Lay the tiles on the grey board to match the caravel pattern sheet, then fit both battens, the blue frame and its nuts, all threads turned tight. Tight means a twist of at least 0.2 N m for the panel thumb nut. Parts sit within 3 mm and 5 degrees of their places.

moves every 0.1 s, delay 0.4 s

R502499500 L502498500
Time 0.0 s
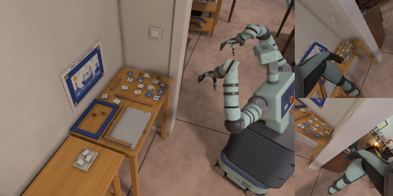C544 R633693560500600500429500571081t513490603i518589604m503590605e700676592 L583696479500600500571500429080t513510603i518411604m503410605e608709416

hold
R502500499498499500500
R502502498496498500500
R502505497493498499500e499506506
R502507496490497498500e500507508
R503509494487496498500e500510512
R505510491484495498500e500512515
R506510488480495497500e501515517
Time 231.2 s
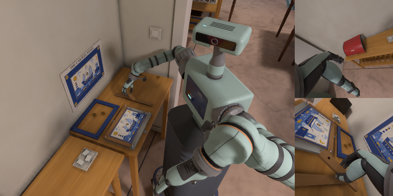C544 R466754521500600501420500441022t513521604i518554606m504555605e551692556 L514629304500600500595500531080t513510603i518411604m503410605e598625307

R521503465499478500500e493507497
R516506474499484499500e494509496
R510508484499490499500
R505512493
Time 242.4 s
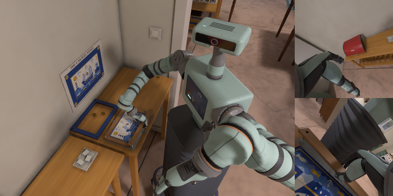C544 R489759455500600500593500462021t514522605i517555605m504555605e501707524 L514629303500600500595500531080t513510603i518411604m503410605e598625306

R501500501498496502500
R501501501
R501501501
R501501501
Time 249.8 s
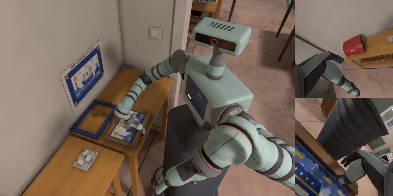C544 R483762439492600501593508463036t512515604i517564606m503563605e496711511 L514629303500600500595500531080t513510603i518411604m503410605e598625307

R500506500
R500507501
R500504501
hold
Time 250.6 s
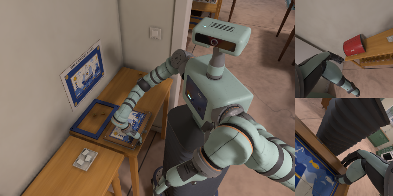C544 R479765430488599504592512463036t512515604i517564606m503563605e493713499 L514629303500600500595500531080t513510603i518411604m503410605e598626307

Ri500494500m500495500
Rt500504500i500494500m500495500
Rt500504500i500494500m500495500
Rt500504500i500494500m500495500
Rt501500500i500498500m500499500
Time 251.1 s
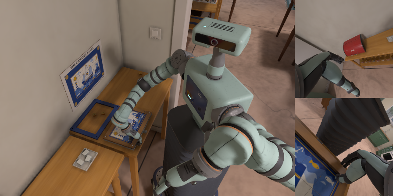C544 R479765430488599504592513463029t512519604i517560606m503560605e493713499 L514629303500600500595500531080t513510603i518411604m503410605e598626307

Rt501504499i500496498m500499499
Rt501509498i500494498m500498499
hold
R500498501500500499500i500493498m500497499
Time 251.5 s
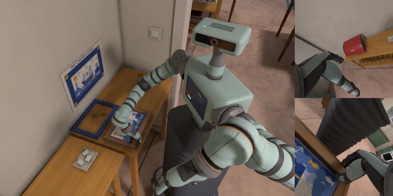C544 R479765430488599504592513463022t512521605i517555606m503556606e493713499 L514629303500600500595500531080t513510603i518411604m503410605e598626307

R499497502497500494500t500508498m500496499
R498497502495501489500
R499498502496501492500m500497499
R500499501498500497500
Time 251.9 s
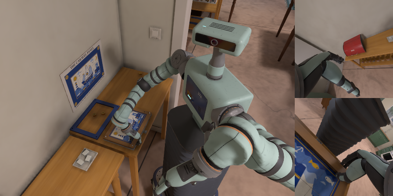C544 R479765430488599504592512463021t513522604i518555606m503556605e493713499 L514629303500600500595500531080t513510603i518411604m503410605e598626307

R501499501
hold
hold
hold
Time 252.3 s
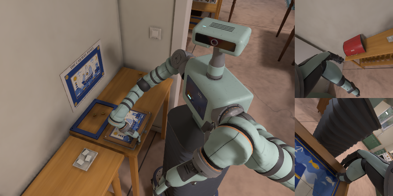C544 R479765430499600499593500462021t513522604i518555605m503555605e493713498 L514629303500600500595500531080t513510603i518411604m503410605e598626307

R500499501
hold
R500499501
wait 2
Rt500504499i500497499m500499499
Rt500499500i500499500m500499500
Ri500501500m500501500
Rt500498500i500502500m500502500
Rt500498500i500502500m500503500
Rt500497500i500503500m500503500
Rt500494500i500505500m500505500
Rt500494500
Rt500495500i500503500
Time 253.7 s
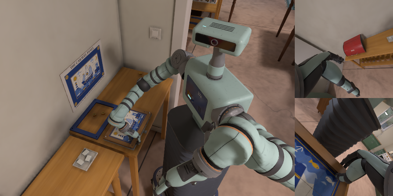C544 R479765430500600499593500462024t513520604i518556606m503557605e493713498 L514629303500600500595500531080t513510603i518411604m503410605e598626307

hold
Rt500500501
Rt500501500
Rt500502500
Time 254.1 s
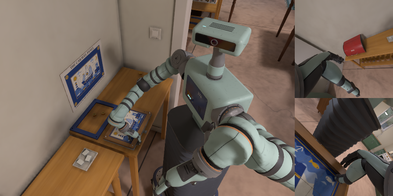C544 R479765430500600499593500462034t513515604i518561606m503562605e493713498 L514629303500600500595500531080t513510603i518411604m503410605e598626307

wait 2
R501493501t500501500i500501500m500501500
R501487502t500501500
R501489503
R502494506
R507497518
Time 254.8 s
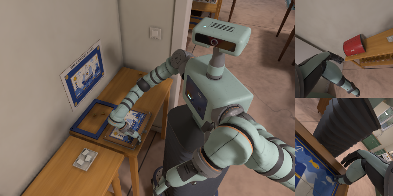C544 R479765430500600499593500462036t513514604i518562606m503563605e493713498 L514629303500600500595500531080t513510603i518411604m503410605e598626307

R512498532
R515499540501500500500
R517500542
R517499543e520496536
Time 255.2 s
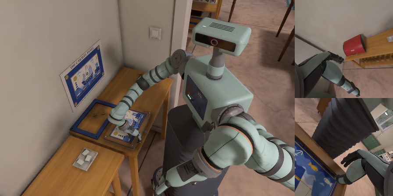C544 R479761431499600499593500462036t513515604i518563606m503563605e492711500 L514629303500600500595500531080t513510603i518411604m503410605e598626307

R517499543e522495535
R517500542
R517500542501499499500
R516499542
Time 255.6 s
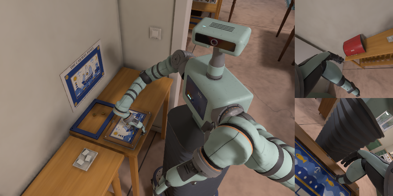C544 R485761447499600499593501462036t513515604i518563606m503564605e497710516 L514629303500600500595500531080t513510603i518411604m503410605e598626307

R516499540
R513500532
R509501523
R505502513
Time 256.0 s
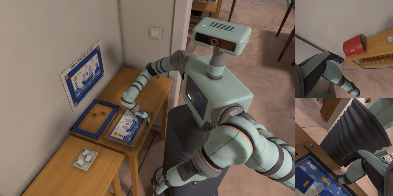C544 R493761465499600500593501463036t513515604i518563606m503564605e508706532 L514629303500600500595500531080t513510603i518411604m503410605e598625306

R502504505
R501506502
R501506501e504507497
R501503500
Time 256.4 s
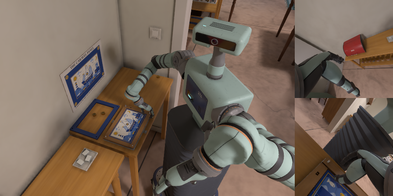C544 R498761479499600500593500463036t513515604i518563606m503564605e516701542 L514629304500600500595500531080t513510603i518411604m503410605e598625307

hold
hold
Rt500503500i500496500m500497500
Rt500505500i500494500m500495500
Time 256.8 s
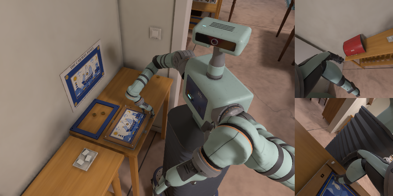C544 R499764481500600500593500463036t513515604i518563606m503564605e518702542 L514629303500600500595500531080t513510603i518411604m503410605e598625307

Rt500505500i500494500m500495500
Rt500504500i500494500m500495500
Rt500504500i500494500m500495500
Rt500504500i500494500m500495500
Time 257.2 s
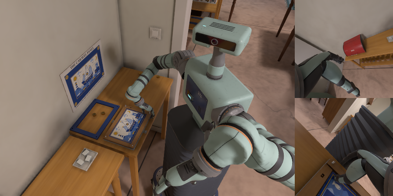C544 R499764480500600500593500463033t513516604i518561606m503562605e518703542 L514629303500600500595500531080t513510603i518411604m503410605e598625307

Rt500504500i500494500m500495500
Rt500504500i500494500m500495500
Rt500505500i500498500m500500499
R500500501t500505500m500501499
